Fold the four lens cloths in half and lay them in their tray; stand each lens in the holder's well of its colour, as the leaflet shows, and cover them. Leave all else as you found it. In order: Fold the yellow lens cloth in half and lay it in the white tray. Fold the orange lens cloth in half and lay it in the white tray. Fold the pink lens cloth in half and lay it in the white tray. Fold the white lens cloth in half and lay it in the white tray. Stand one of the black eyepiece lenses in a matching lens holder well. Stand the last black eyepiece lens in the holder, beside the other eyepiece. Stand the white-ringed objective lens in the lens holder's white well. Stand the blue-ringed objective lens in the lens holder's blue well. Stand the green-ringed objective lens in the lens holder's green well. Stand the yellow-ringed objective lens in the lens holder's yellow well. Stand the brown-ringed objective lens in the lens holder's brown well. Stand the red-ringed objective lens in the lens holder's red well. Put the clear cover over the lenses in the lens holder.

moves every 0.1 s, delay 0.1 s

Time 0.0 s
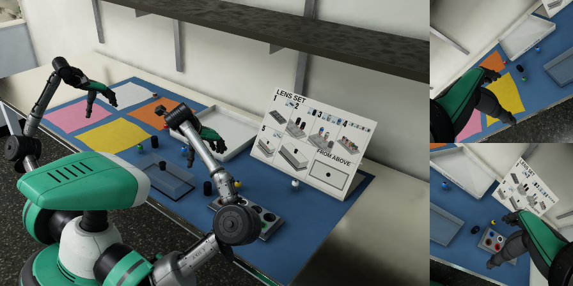C534 R493673487500600499566500575096t515488623i521606624m504606625r487607622l472604602e516660401 L395668555500600500435500424096t515512623i521394624m504394625r487393622l472396602e332686515

hold
R499496499 L499496499
R498488498e501497504 L498488498e503494503
R498479497501500499500e501491505 L497479497501500499500e504487503
R498471497e499484505 L497472497e505481503
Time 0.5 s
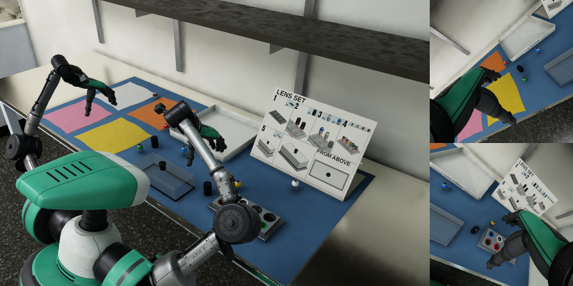C534 R493669487501600500566500575096t515488623i521606624m504606625r487607622l472604602e516659403 L395663555501600500435501424096t515512623i521394624m504394625r487393622l472396602e333684516

R498471498e497482504 L497471497e506478503
R499473499e496480502 L499473499e505477501
R501477501e496480500 L501476501e503477500
R501479501e496480499 L501478501e503478499
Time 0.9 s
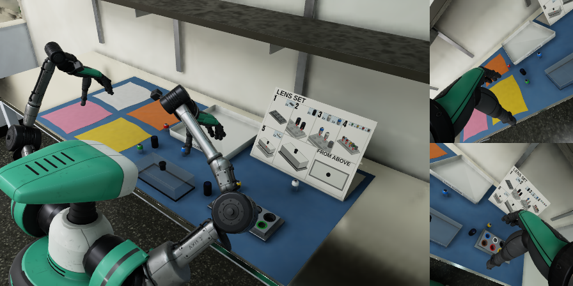C534 R492657486501600500566499575096t515488623i521606624m504606625r487607622l472604602e514651404 L394652554502600501435502424096t515512623i521394624m504394625r487393622l472396602e335675517

R501480501e496481499 L501479501e504480500
R501482501e497483499 L500482501e504483500
R501482502e497483499 L501483502500500501500e505484501
R502486502500500501500e498484499 L502486502e504486501
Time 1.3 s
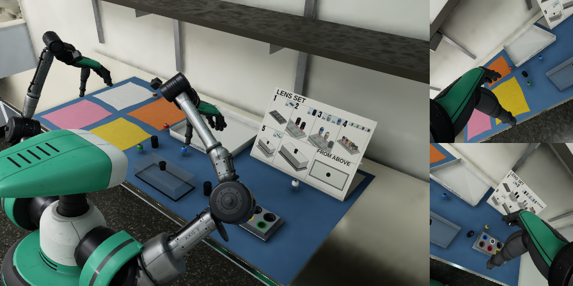C534 R492649487501600500566499575096t515488623i521606624m504606625r487607622l472604602e513643403 L395643555501600501434501425096t515512623i521394624m504394625r487393622l472396602e337667517

R502494502e500491500 L502493502e505493502
Re501498501 Le504500502
R501502500499500500500 L501502501
hold
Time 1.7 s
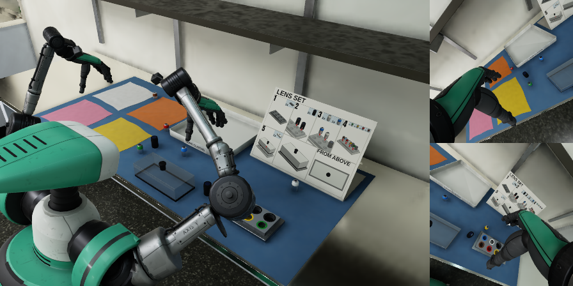C534 R493649487500600499566500575096t515488623i521606624m504606625r487607622l472604602e513641403 L395643555501600500434501425096t515512623i521394624m504394625r487393622l472396602e338666517

R500498500
hold
hold
B500504500
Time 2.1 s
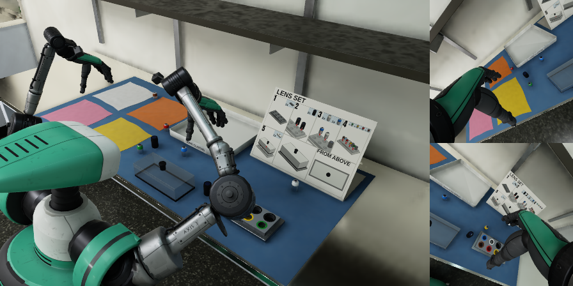C534 R493648487500600499566501575096t515488623i521606624m504606625r487607622l472604602e513641403 L395643555501600501434501425096t515512623i521394624m504394625r487393622l472396602e338666518

B501511500
B502519500
L496501503499499500500 B503526500
B503533500
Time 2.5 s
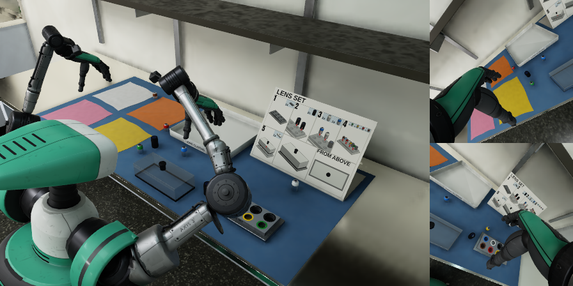C534 R489648491500600499566500575096t515488623i521606624m504606625r487607622l472604602e508641408 L391643560500600501435501424096t515512623i521394624m504394625r487393622l472396602e334666522

B504539500
B504545500
B505550500
B505555500
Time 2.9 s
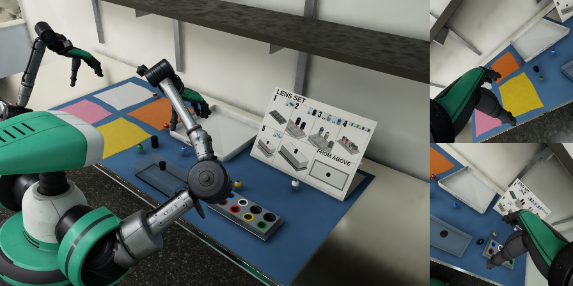C534 R477648504500600499566500575096t515488623i521606624m504606625r487607622l472604602e496641421 L379642572500600500435500424096t515512623i521394624m504394625r487393622l472396602e322666535

B506559500
B506563500
B507566500
B507568500
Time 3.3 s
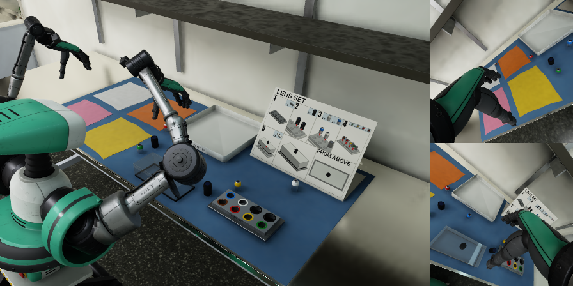C534 R457648525500600499566500575096t515488623i521606624m504606625r487607622l472604602e479641439 L359643593500600500435500424096t515512623i521394624m504394625r487393622l472396602e305666553

B507569500
B506569500
B506568500
B506567500
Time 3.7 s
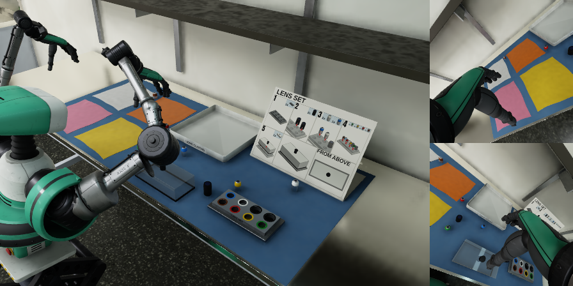C534 R438648545500600499566500575096t515488623i521606624m504606625r487607622l472604602e460641459 L340643613500600500435500424096t515512623i521394624m504394625r487393622l472396602e286666573

B507564500
B506562500
B506558500
B505554500
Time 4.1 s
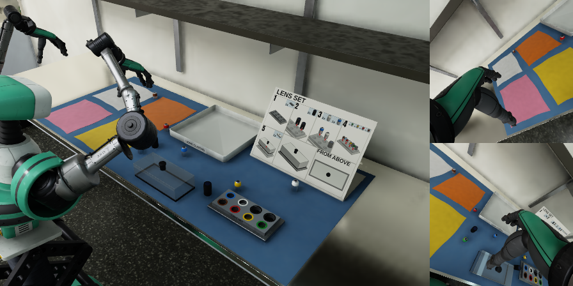C534 R421648563500600499566501575096t515488623i521606624m504606625r487607622l472604602e442641477 L323643631500600500435500424096t515512623i521394624m504394625r487393622l472396602e268666592

B505548500
B504543500
B504537500
B503530500
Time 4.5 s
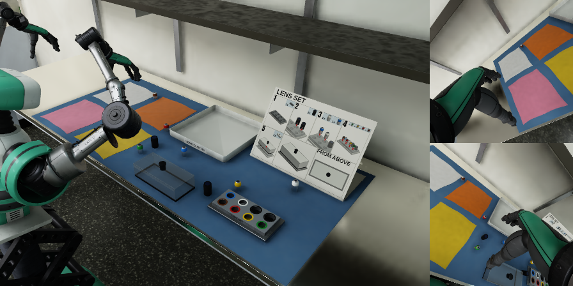C534 R409648575501600499566500575096t515488623i521606624m504606625r487607622l472604602e430641490 L311643643500600500435500424096t515512623i521394624m504394625r487393622l472396602e256666604

B502523500
B501516500
B501508500
hold
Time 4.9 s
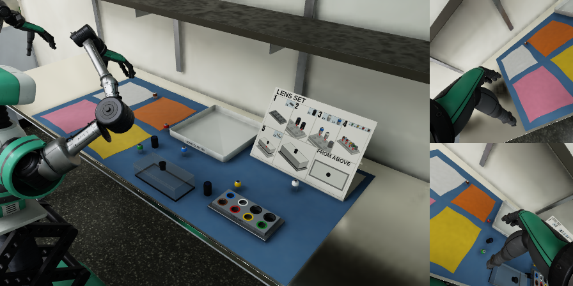C534 R405648579501600499566500575096t515488623i521606624m504606625r487607622l472604602e425641495 L307643648501600500435500424096t515512623i521394624m504394625r487393622l472396602e251666610

hold
hold
hold
hold
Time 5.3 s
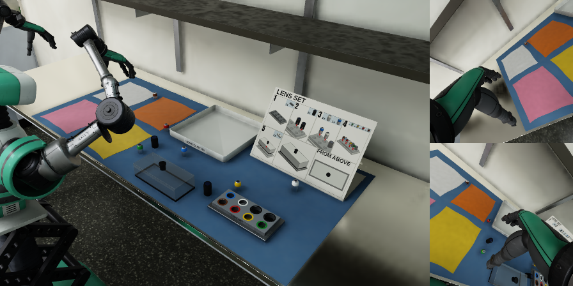C534 R406648579500600499566500575096t515488623i521606624m504606625r487607622l472604602e425641495 L308643647500600500435500424096t515512623i521394624m504394625r487393622l472396602e251666610

hold
hold
L502500499m500501500r500501500
R500504500500499500500t500503501i500498501m500499500r500498500l500499501 L506502497500501500500t500497501i500502501r500502500l500501501e499499498
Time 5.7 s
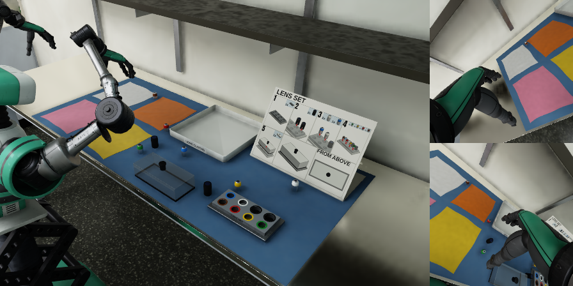C534 R406648579500600499566500575096t515488623i521606624m504606625r487607622l472604602e425641495 L308643647500600500435500424096t515512623i521394624m504394625r487393622l472396602e251666610

R500508501500498500500t500509502i500495501m500497500r500496500l500497502 L512505495500502500500t500491502i500505501m500503500r500504500l500503502e497498498
R501512501500498500500t500503501i500497501m500496500 L518508493500502500500t500499500i500501500m500501500e496499497
R501514501500497500500t500510502i500495501m500495500r500495500l500496502 L522510492500502500500t500489502i500506501m500506500r500505500l500504502e498497498
R501517501500497500500t500501500i500497500m500498500r500498500l500499500 L524512491500503500500t500499500i500503500m500502500r500502500l500501500
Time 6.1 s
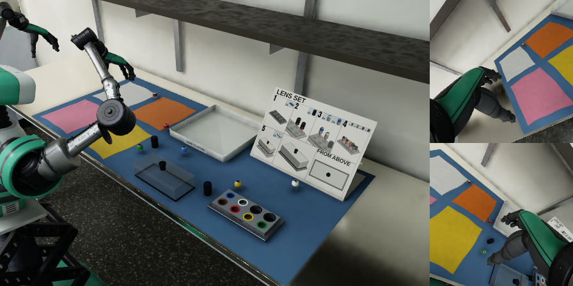C534 R406653579500600499564500577092t515494625i521601626m504602625r488602622l472601604e427643495 L314646645500600500433500426093t515506624i521398625m504397625r488398622l472399604e250665609

R501518501500497500500t500503500i500495500m500495500r500495500l500497501 L526513490500503500500t500497500i500505500m500505500r500505500l500503501
R501519502501497500500t500500499i500497499m500495500r500495500l500501500 L528515489500504500500t500501500i500501500m500501500r500504500l500501501
R501521502501496500500t500502499i500496500m500495500r500495500l500496502 L530517489500504500500t500492501i500504501m500504500r500506500l500504503
R501523502500496501500t500503499i500496500m500495500r500495500l501494503 L531519488500504499500t500499500i500503500m500502500r500502500l500505502
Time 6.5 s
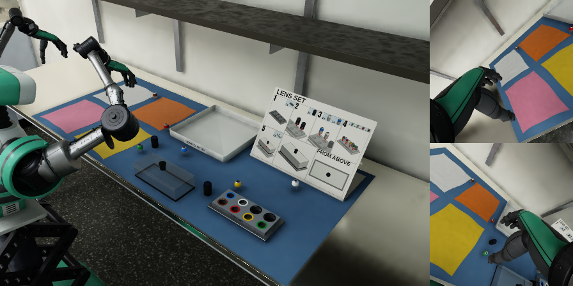C534 R406661580501600500560500580083t515498625i521595625m504597625r488596622l472599605e430648493 L325652640500600500429500429085t515502625i521403626m504401625r488404622l472402606e253666610

R501524501500496501500t500504500i500495500m500495500r500495500 L531521488500504500500t500496499i500504500m500505500r500505500l501503501
R500526502500496500500t500505500i500495500m500495500r500495500l500494502 L531523487500503500500t500501499i500503499m500505500r500505500l500503501
R500526502500496500500t500506500i500495500m500495500r500495500l500496501 L531525487500503500500t500497499i500504500m500507500r500505500l500503501
R500527502500496500500i500495500m500495500r500495500l500496501 L531527487500504499500t500496500i500504500r500505500
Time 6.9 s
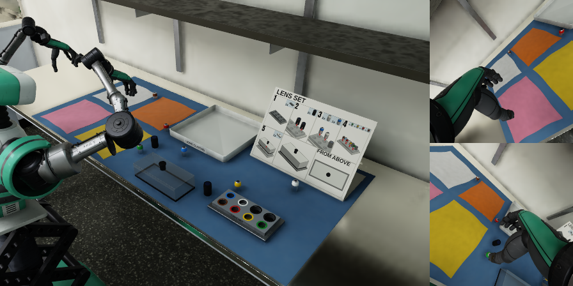C534 R406671581500600499555500583071t515504624i521589625m504590625r488590622l472590608e432653491 L338661635499600500426500433076t515499625i521409625m504407625r488409622l473411609e256669612

R500528502501496500500t500505500i500495500m500495500r500495500l500495501 L530528488500504499500i500505500m500505500r500505500l499503500
R500528502500497500500t500505500i500495500m500495500r500495500 L529529488500503500500t500495500i500505500m500505500r500505500l499501499e507506503
R500529502500497500500t500505500i500495500m500495500r500495500l500495500 L527530488500503500500i500505500m500505500r500505500l499500499
R500529502t500505500m500495500 L525530489t500496500i500505500m500505500l499498499
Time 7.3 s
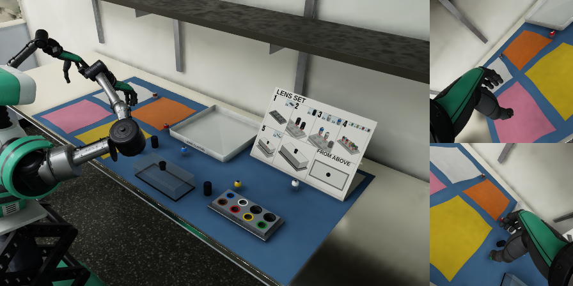C534 R406682582500600500551500586058t515510624i521582625m504584625r488583622l472585609e434659490 L350673630499600500423500436064t515493624i521415625m504414625r488416622l473417611e259672613

R500529502500498500500t500507500i500497500m500498500r500497500l500497500 L524532489500502499500t500496500i500505500m500505500r500503500l499497498
R499528502t500501500m500498500l500499500 L522532489500502500500t500496500m500504500r500502500l499497498
R499528501500498500500t500503500i500497500l500499500 L519532489500502500500t500496500i500502500m500504500r500502500l499492498
R499527501t500509499i500494499m500496499r500499500 L517532490t500496500i500502500m500501500
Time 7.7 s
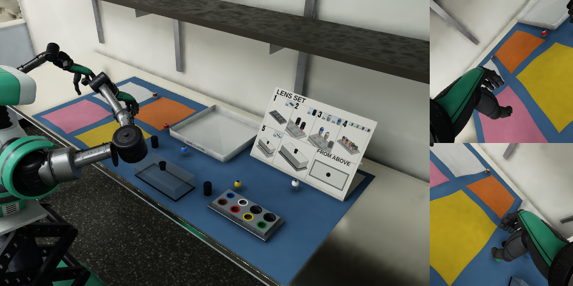C534 R406696583500600500548500588050t515515624i521578625m504581625r488581622l473582609e436664489 L359688625500600500421500439053t515488624i521420625m504420625r488419622l473414610e262676615

R499527501t500502500i500499500m500499500 L516532490500501499500t500489499i500507499m500503499r500501500
R499526501t500498500i500502500 L514531491500501500500t500499500i500501500m500501500l500502500
R499525501 L512530492t500501500l500507500
R499524501 L510529492
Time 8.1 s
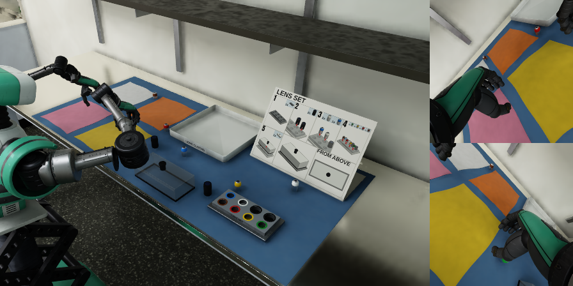C534 R406705583500600500548500588048t515516624i521579625m504580625r488580622l472582609e437669488 L364699622499600500420499440048t515484624i521422625m504421625r488420622l472415610e265681615

R498522501 L508529493
R498520501 L506528494l500501500e499506499
R498519501 L505527494
R499517501 L504524496
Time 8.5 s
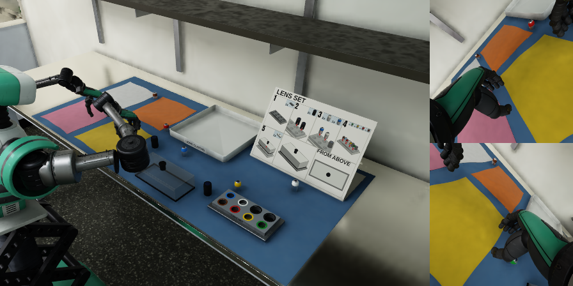C534 R405714584500600500548500588049t515515624i521579625m504580625r488580622l472582609e437672488 L367712619500600500420500440049t515486624i521421625m504421625r488420622l472418609e265684615

R499516501 L504523496
R499513501 L503519498
R499510501 L503516497
R499506500 L501509499
